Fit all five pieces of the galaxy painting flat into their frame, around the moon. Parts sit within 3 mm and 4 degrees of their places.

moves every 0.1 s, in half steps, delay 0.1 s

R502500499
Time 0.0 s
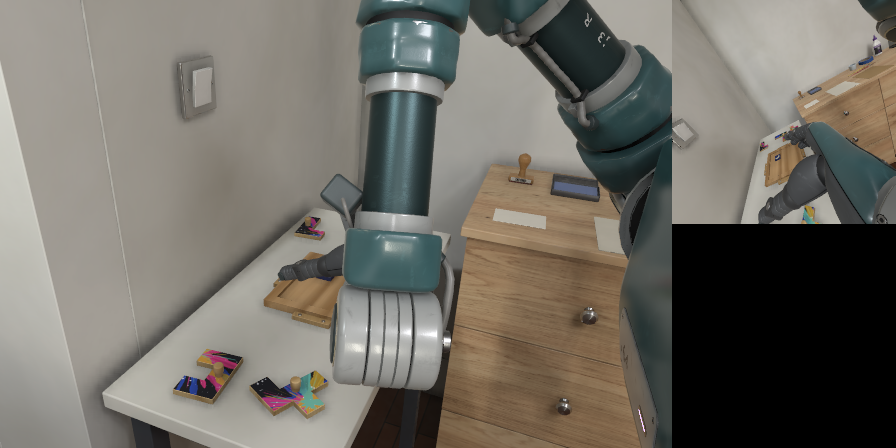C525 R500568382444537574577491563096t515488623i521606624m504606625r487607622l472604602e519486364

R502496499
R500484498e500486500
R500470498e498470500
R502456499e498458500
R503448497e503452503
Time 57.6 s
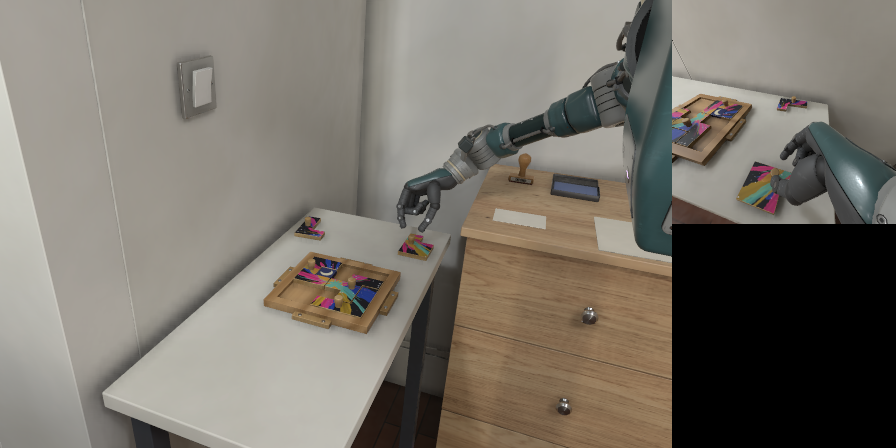C525 R545624512477585452409500542013t515527624i515567625m507544574r490540566l479539560e622542471

R500522492i500495500
R501516496t500503500i501495500
Rt500503500i501494500
R500502498i501495500
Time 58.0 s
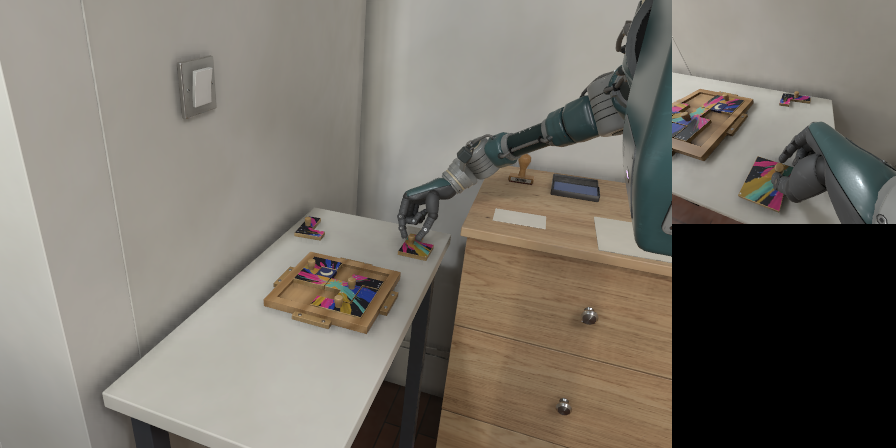C525 R545627512477585452409500542006t515531624i516560626m507544574r490540566l479539560e621545470

Rt500503500i500495500
R501500496t500501500i500498499
Rt500505499i500494498m500500499r500500499l500500499
Rt501509497i502490496m500500497r500500497l501500497
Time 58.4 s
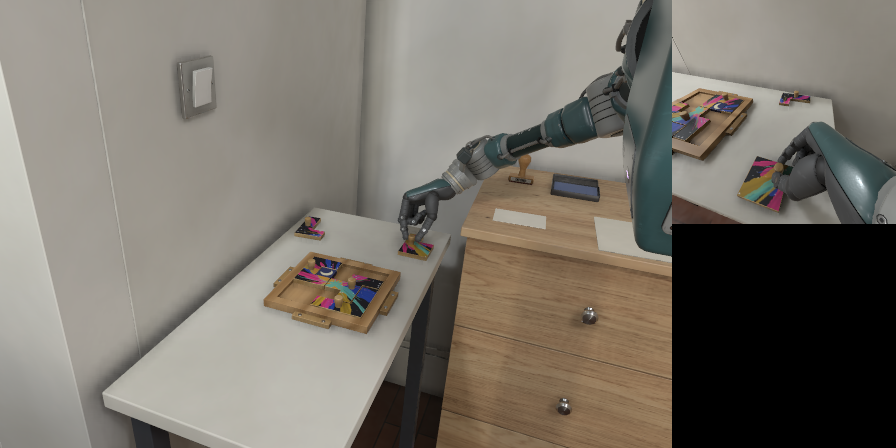C525 R545628512477585452409500542004t515532624i516558625m507544574r490540566l478539559e620546470

Rt501511496i502489496
Rt501511496i502489496m500500497r500500497l501501497
Rt501511497m500500497r500500497
R501496496m500500497l500500498
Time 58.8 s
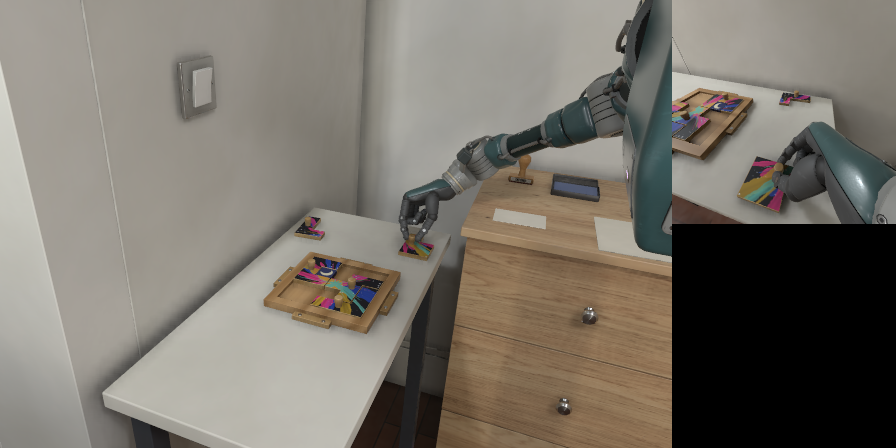C525 R545628512477585452409500542003t515533624i516557625m507544570r490540562l479540556e620546470

Rm500500497r500500497l500500498
R501496496
Rm500500497r500501497l500501498
hold
Rm500500497r500501498l500501498
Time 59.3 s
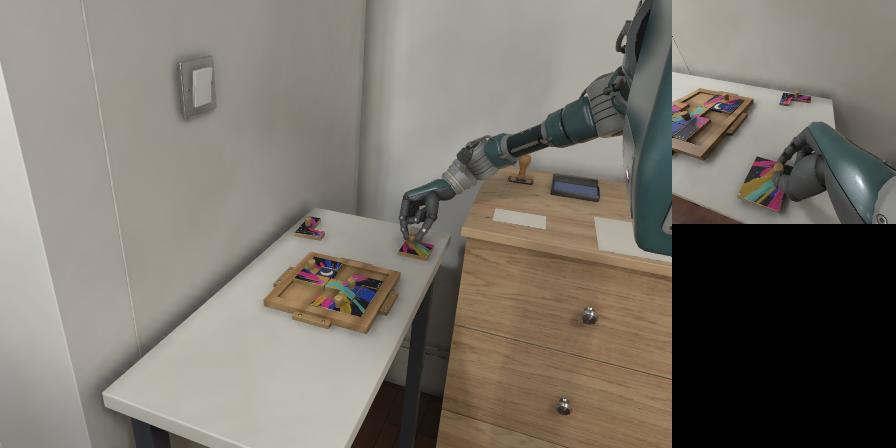C525 R545628512477585452409500542003t515532624i516557625m507544565r490541558l479541553e621545470

R503484497
R503462497500502500500
R499444496502512500500m500501499r499501499
R493438488502524500500
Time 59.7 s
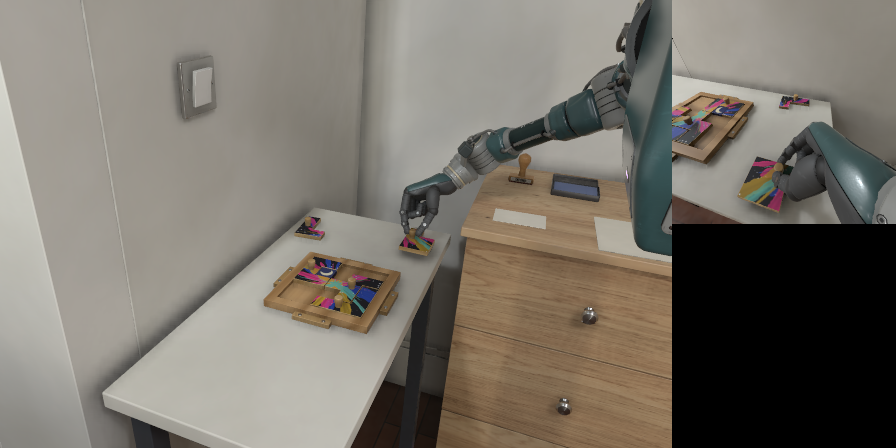C525 R545622512475585453411499545003t515532624i516557625m507545563r490542557l478541551e624539472

R482448475500534500500
R467468459498538500500
R458486448500540500500
R454494445500540502500
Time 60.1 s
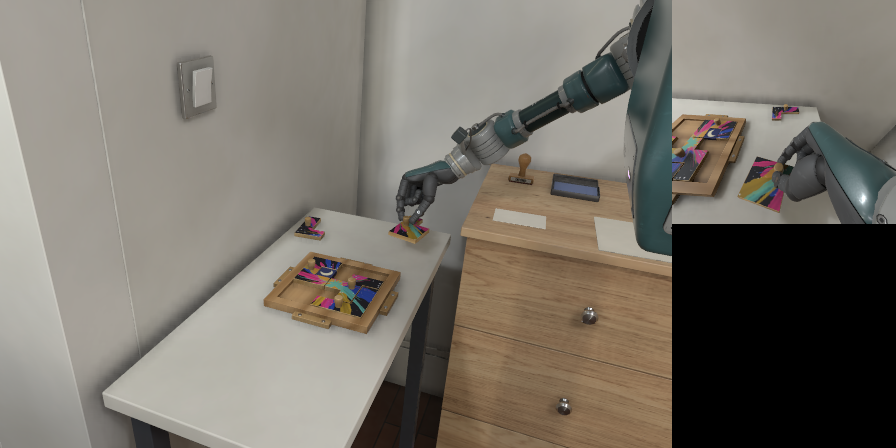C525 R538615505464585461426500567003t515533624i516557625m507545563r490542556l478541551e628523474

R456498445500538502500
R457498450500534502500
R456496454502534500500
R455498451500536500500
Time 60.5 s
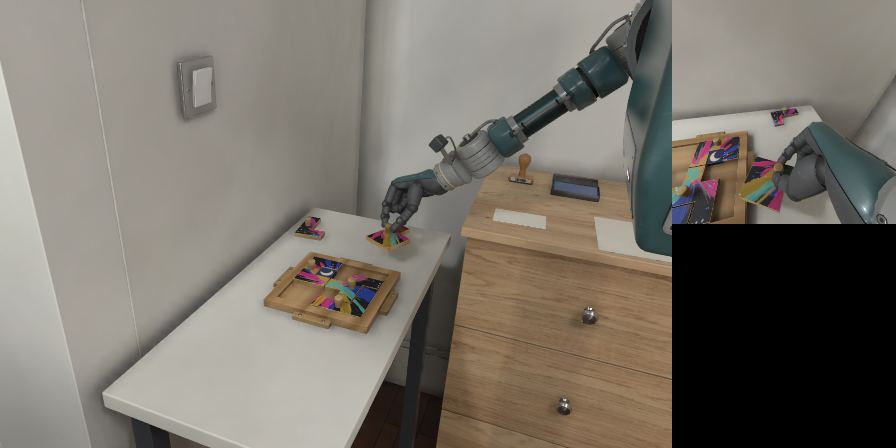C525 R529614495454584471445499584003t515533624i516557625m507545563r490542556l478541551e626522475

R456500445500538500500
R456500445500538500500
R454498445500540500500
R454498447500540498500
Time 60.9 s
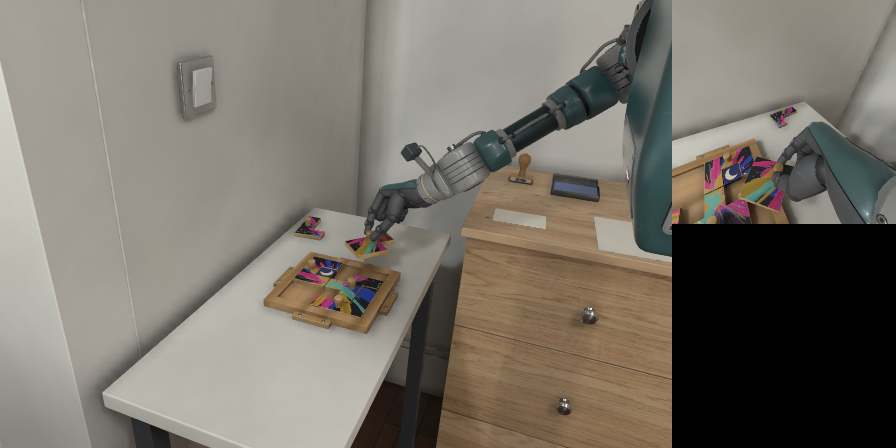C525 R519614485448584485470499596003t515533624i516557625m507545563r490542556l478541551e624535473

R454500447500540498500
R454500447502538500500
R454500447502538500500
R456500447500540500500
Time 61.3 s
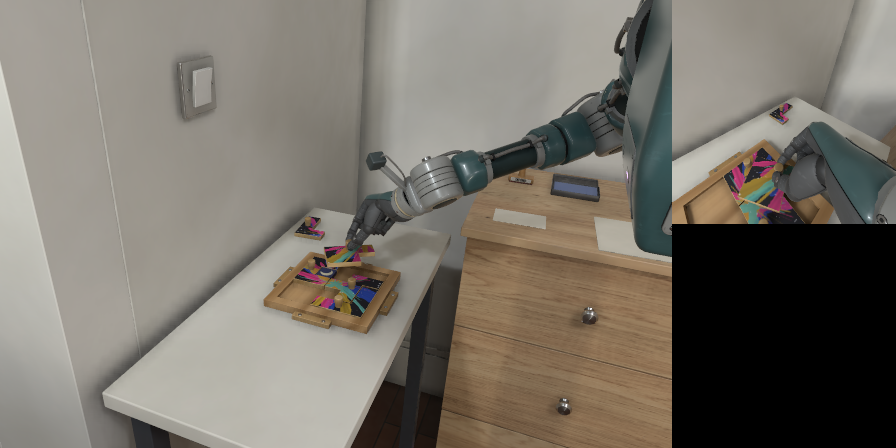C525 R508614475446584500498499600003t515533624i516557625m507545563r490542556l478541551e615558465

R454500445500540500500
R454500445500540498500
R454504447500538498500
R458514452500538500500e412554438
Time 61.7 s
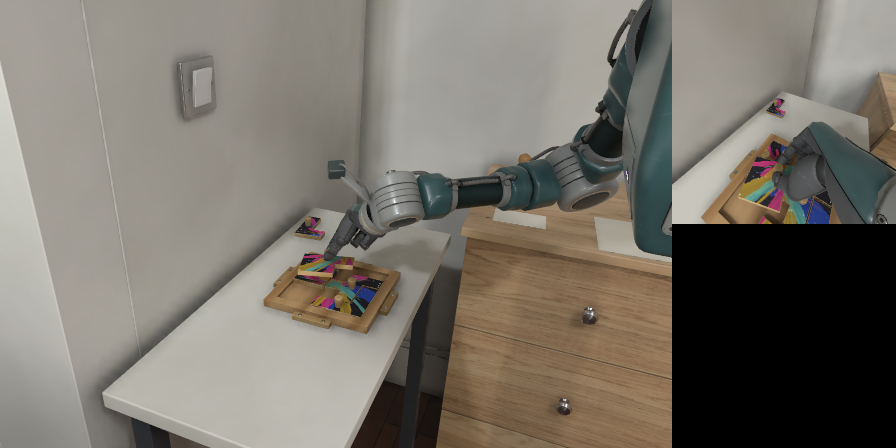C525 R498614465448584515526499597003t515533624i516557625m507545563r490542556l478541551e597576452

R467524459500532500500
R480530474502520500500
R493532488502510500500
R501520496
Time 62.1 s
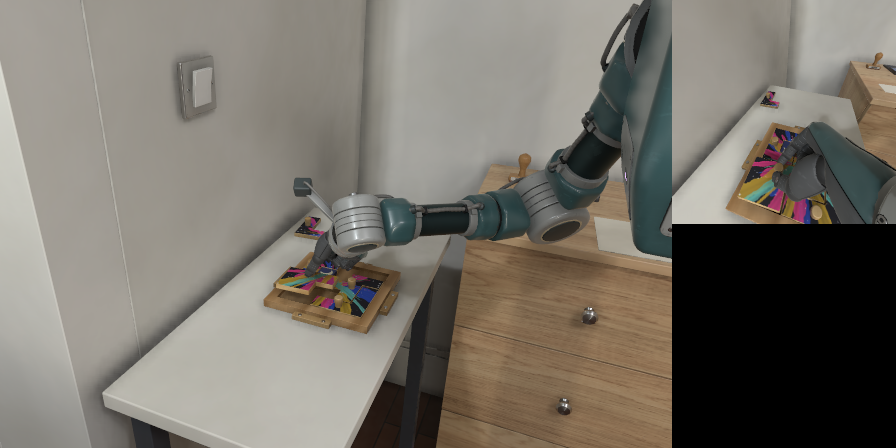C525 R493620459451584524541498591003t515533624i516557625m507545563r490542556l478541551e587582443

hold
hold
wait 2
Rt502512497i501490497r500501499
hold
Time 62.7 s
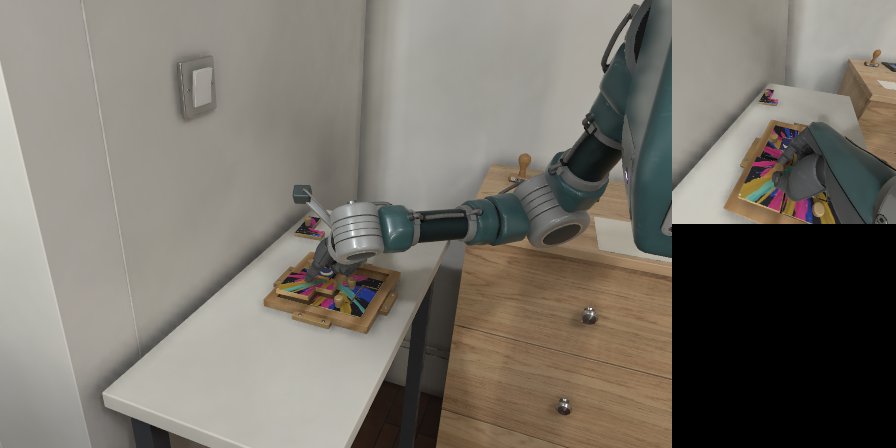C525 R493621459451584524542498591003t515533624i516557625m507545563r490542556l478541551e587582443

R502500499
hold
R500500500
hold
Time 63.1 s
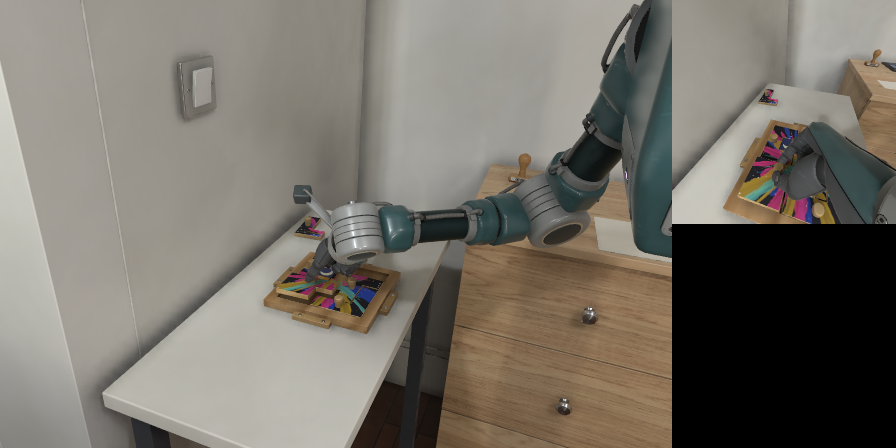C525 R493621460451584524541498591003t515533624i516558626m507545563r490543556l478541551e587582443

R500498498
hold
R503500497
R505504497504498499500
R504506499
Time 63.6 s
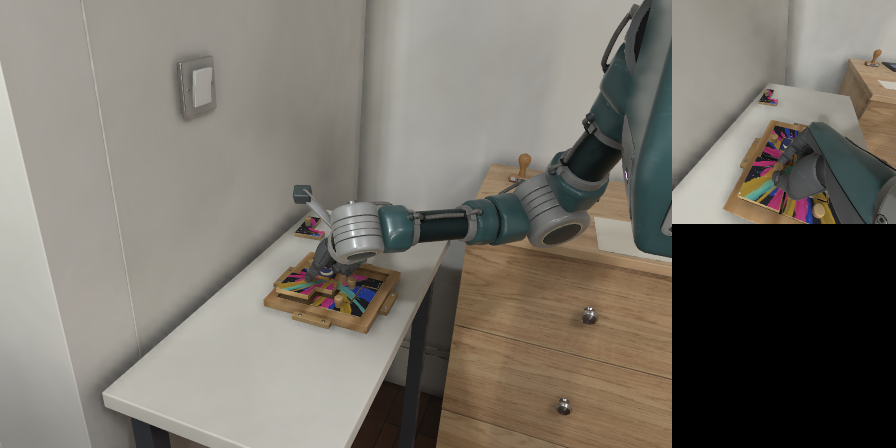C525 R493622460451584524541498591003t515533624i516558626m507545563r490543556l478541551e587582443

R502506499
R500506498
R502506499
R502506499
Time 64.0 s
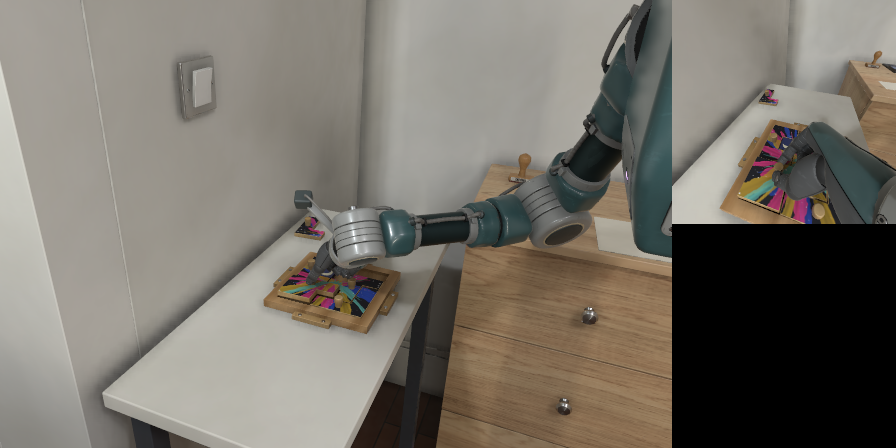C525 R494623460451584525541497591003t515533624i516558626m507545563r490543556l478541551e587582443

R502508499
R501508496
R501506496
hold
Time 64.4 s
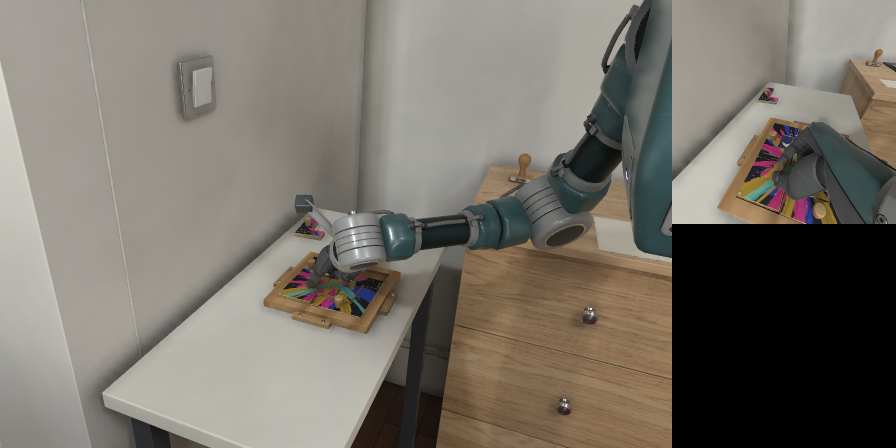C525 R494625460451584525541497591003t515533624i516558626m507545563r490543556l478541551e588583442

hold
R501500496
hold
hold
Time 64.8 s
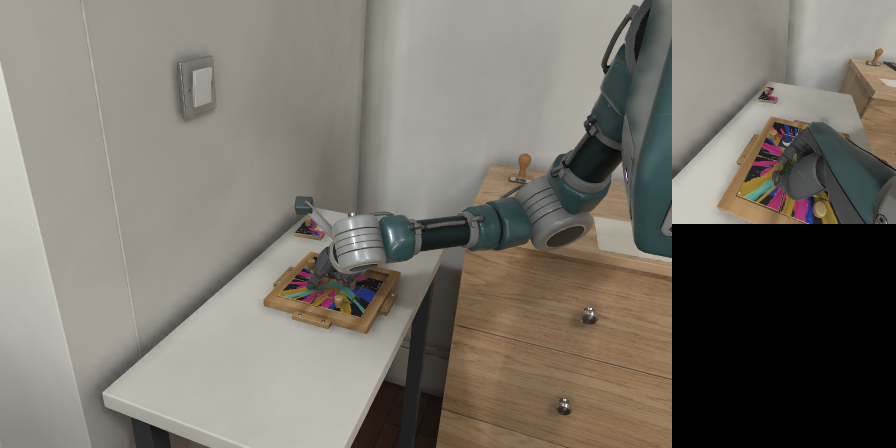C525 R494625460451584525541497591003t516533624i516558626m507545563r490543556l478541551e588583442

hold
R500500498t500507498i501493498
Rt500502500i500498500
Rt500499500i500501500
R500498498t500499500i500501500
R500494498t500498500i500502500
R500486498t500498500i499502500
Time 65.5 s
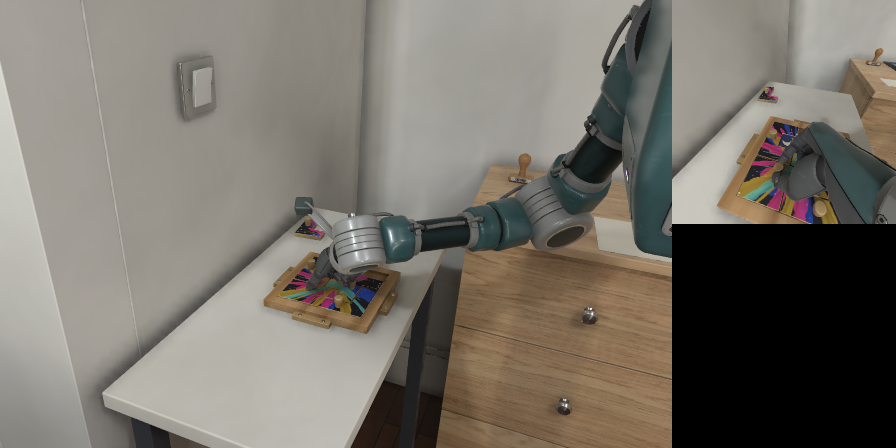C525 R494625460451584525541497591006t515531624i516560626m507545563r490543556l478541551e588583442

R505468497t500494500i499508499m500500502r500499502l500499502e500492515
R508450502501500502500t500495500m500498506r501497503l500499504e507488522
R511442530502492507500t500497500m500499504r500498506l500499503e525474539
R511448563503482511500m500498505r500499504l501499505e550460556
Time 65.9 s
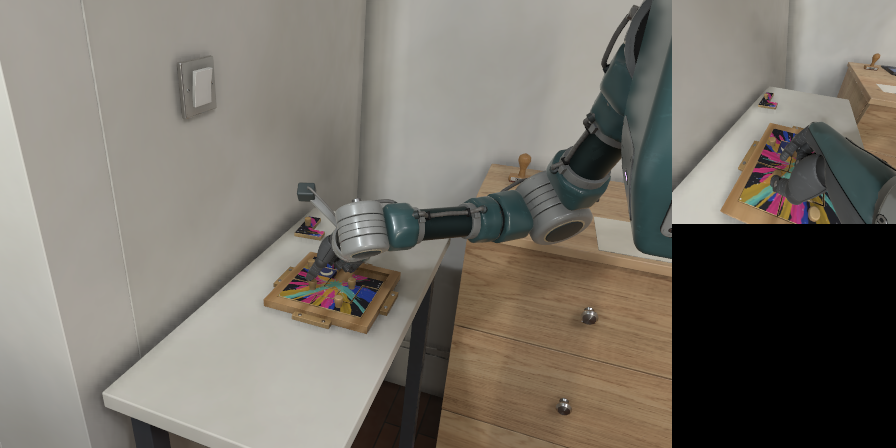C525 R495617462449582524539497592014t515526624i515567625m507544567r490540560l478540554e590580447

R508468589507478520500m499498504e567450562
R506488598508478527500m499499504r500500502l501499504e571448555
R504498604507478529500r500500502l500500502e566448548
R504502604505476528500i500499500m500501502r500500502e557448543
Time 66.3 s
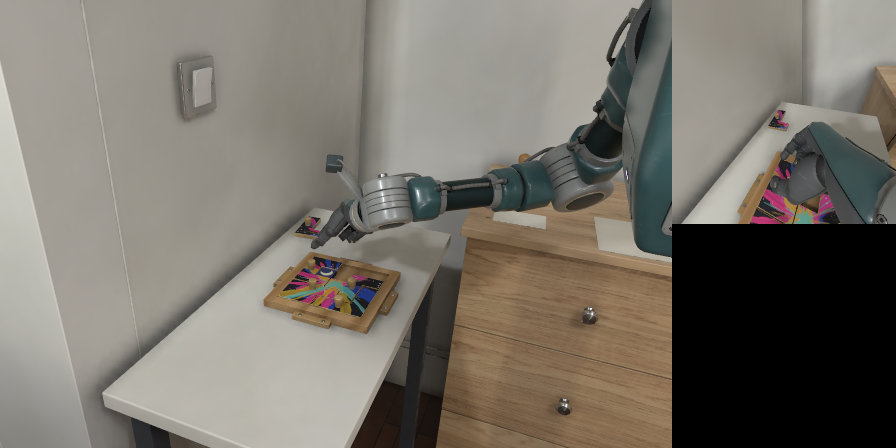C525 R496612482433572519524497597014t515526624i515568625m506542572r490540563l479539559e603570458

R503502608503476521500r500500502e541446541
R501500610501476511500m500501502r500500502e523446539
R499498611499476498500e500444541
R497498611500476485500e483444543
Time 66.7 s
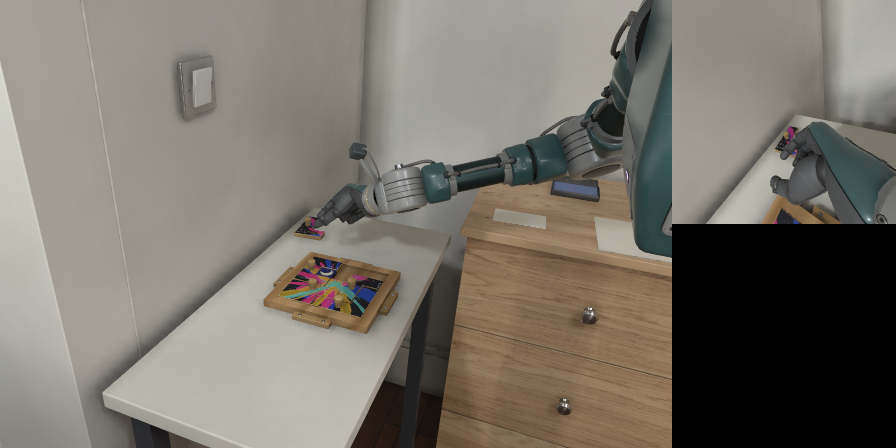C525 R496613504425566506507498600014t515526624i515568625m506543573r490540566l478539559e609559466

R497496611499478479500e466442543
R494498606500478477500
R486512594501478480500
R479530573502480486500
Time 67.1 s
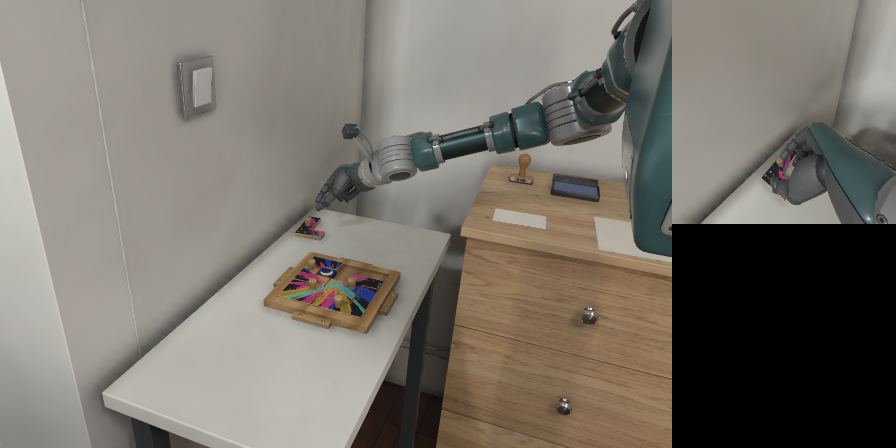C525 R495614526436577495491499600014t515526624i515568625m506543574r490540566l478539559e600549474

R476538539502486492500
R479534511
R489522493
R498506493502500500500
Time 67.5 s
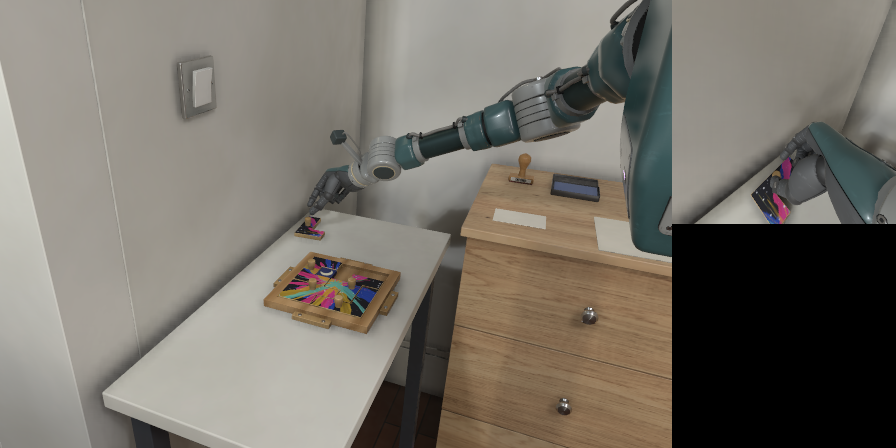C525 R491621532439579491484499599014t515526624i515568625m506543574r490540566l478539559e590550473

hold
hold
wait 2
R503498495
hold
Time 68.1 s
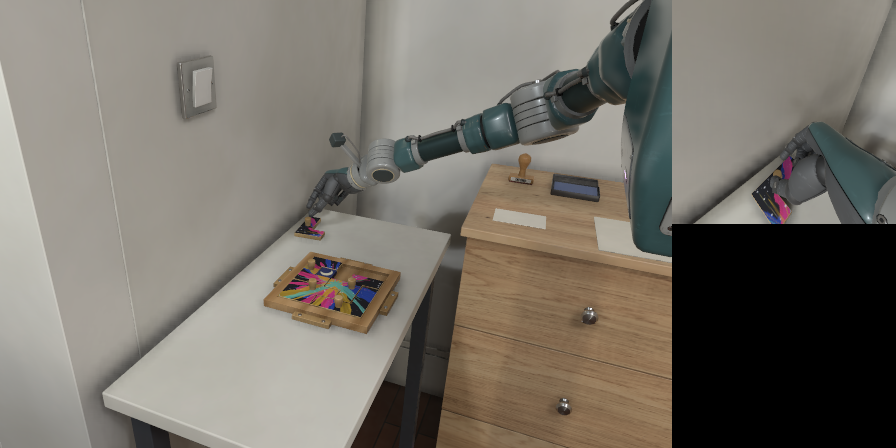C525 R491621532439579491484499599014t515526624i515568625m506543574r490540566l478539559e590551473

R503498495
hold
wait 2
Re497508495
Re499520489
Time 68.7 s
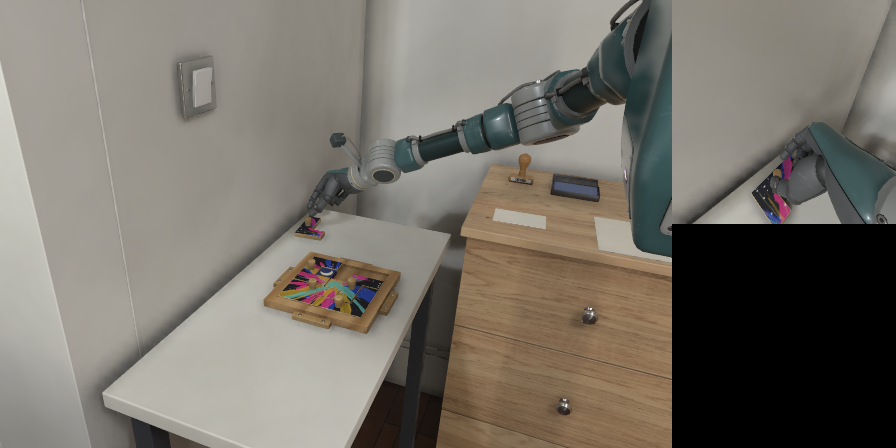C525 R491621532439579491484499599014t515526624i515568625m506543574r490540566l478539559e590551473

Re500528484
Re501530482
R503498497e499532481
R503500497e497532479
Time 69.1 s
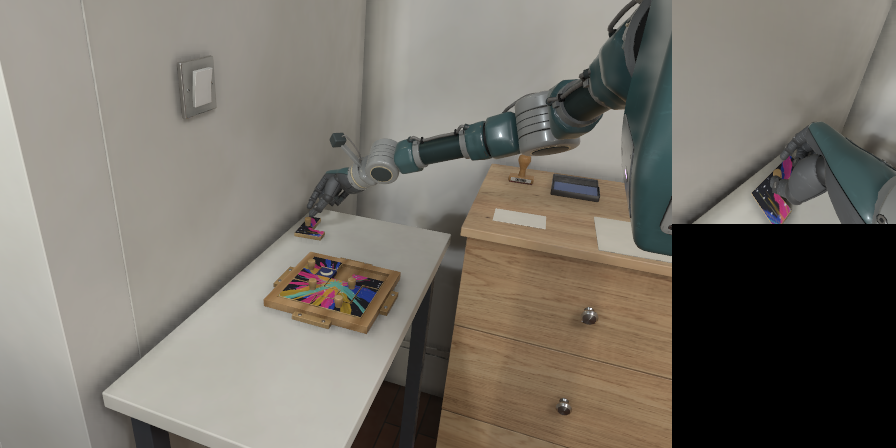C525 R491621532439579491484499599014t515526624i515568625m506543574r490540566l478539559e591557469

Re495532478
Re492534475
R503498497e490534473
Re488532472
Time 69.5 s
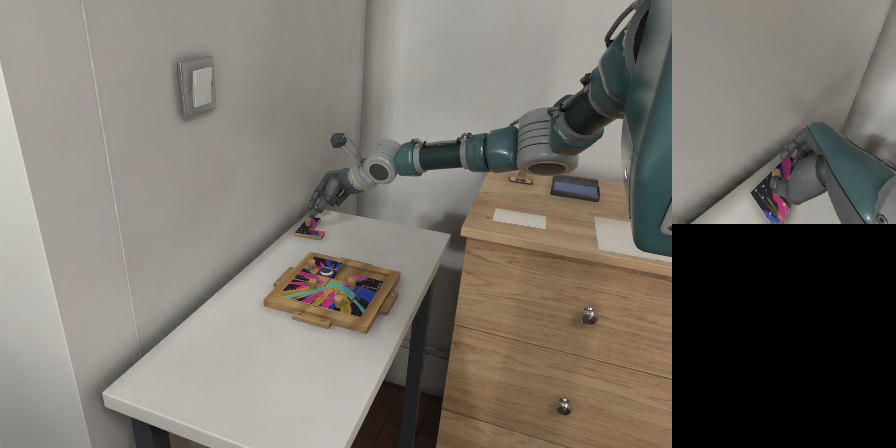C525 R491621532439579491484499599014t515526624i515568625m506543574r490540566l478539559e590564464

R502498499500502500500e487528476
Re489516487
R501498496
hold
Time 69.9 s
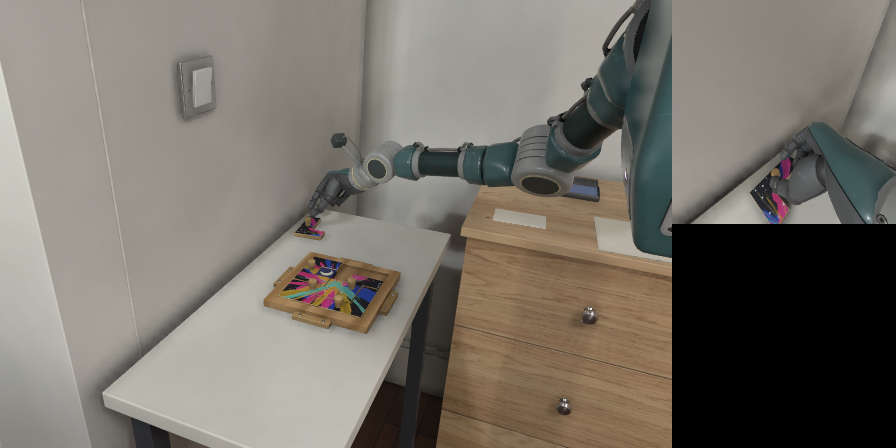C525 R491621532439579491484499599014t515526624i515568625m506543574r490540566l478539559e589568460

hold
hold
R493506494
R487516495t500503500i500498500
R489524493t500504500i500496500
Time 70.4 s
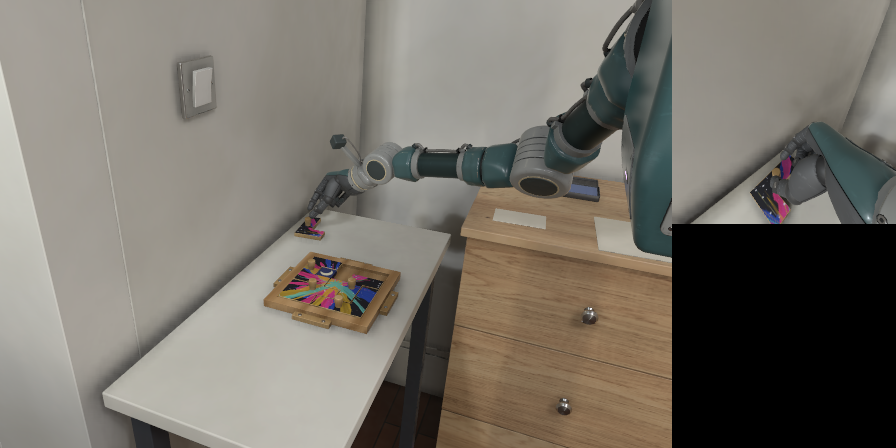C525 R490623531439579491484499599013t515527624i515567625m506543574r490540566l478539559e587569460

R497522495t500502500i500498500
R501514496t500506499i501494499m500500499r500500499l501500499
R501506496t500504500i500496500m500500501r500500501l501500500
R501502496i500496500
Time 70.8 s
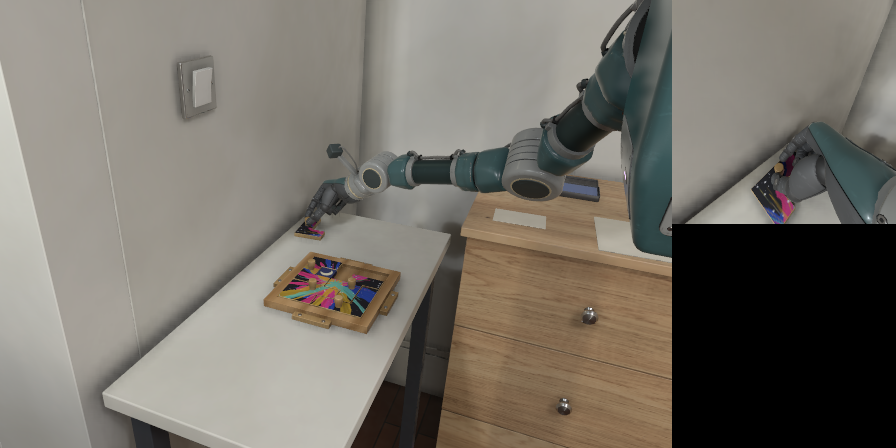C525 R489627531439579491484499599005t515532624i516562625m506543573r490540566l479539559e585569459

Rt500503500i500497500r500500501
Rt500504500i501496500
Rt499500500i500499500
Rt500504499i500496499m500500499r500500499
Rt501508497i501492497m500500497r500500497l500500497
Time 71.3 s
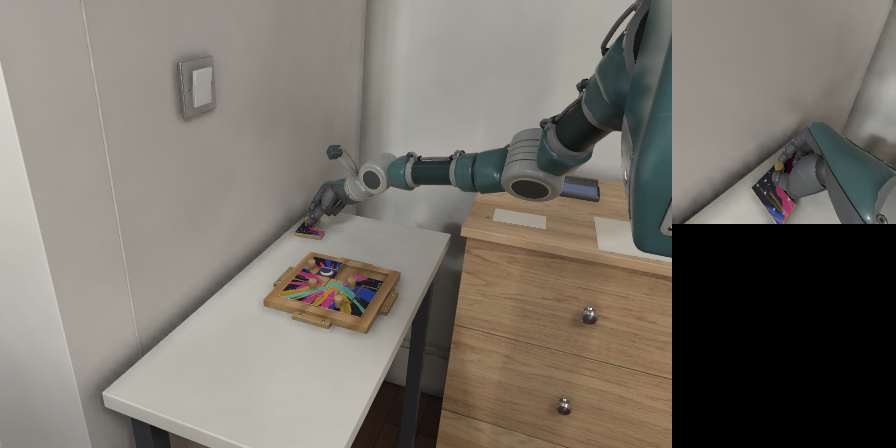C525 R489627531439579491484499599003t515533625i516560626m506543575r490540566l479539559e585569459

R501494496t501511496i502490496
R501476496m500500497r500500497
R501454496500504500500t501511497i502490497m500500497r500500497l501500498
R502444490500514500500i501490497m500500497r500500497l501501498
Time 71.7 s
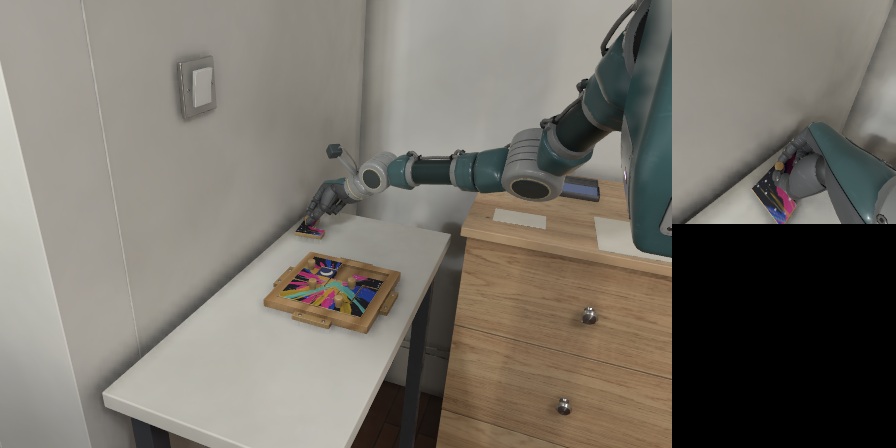C525 R489625531439579491485499599001t515535624i516559625m506543571r490540563l479540556e586569459

R507448481500528500500m500500497r500500497l500501498
R515462467500536500500
R521474458500538500500m500500497r500501497l500500498
R525488451500538500500e506538452
